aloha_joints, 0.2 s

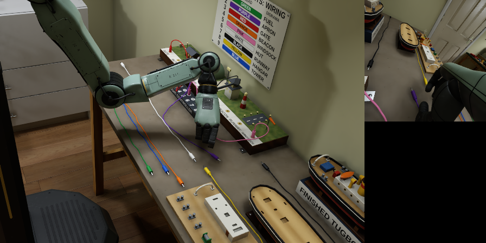R joints 18 22 93 -44 -113 88, 533 -290 52, 6 -9 -99, -53 -85 4, 15, tips 22 33 129, 23 80 131, 8 52 90, -13 48 80. Torso joints 614. Base. Camera -91 -1141 916, 41 69 -60, 89 -44 10
[0.307, 0.379, 1.624, -0.765, -1.979, 1.533, 0.13, 0.022, 0.033, 0.129, 0.023, 0.080, 0.131, 0.008, 0.052, 0.090, -0.013, 0.048, 0.080, 0.614, 0.000, 0.000, 0.000]

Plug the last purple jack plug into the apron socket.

[0.325, 0.392, 1.579, -0.764, -1.974, 1.604, 0.13, 0.022, 0.032, 0.129, 0.023, 0.081, 0.131, 0.008, 0.052, 0.090, -0.013, 0.049, 0.080, 0.614, 0.000, 0.000, 0.000]
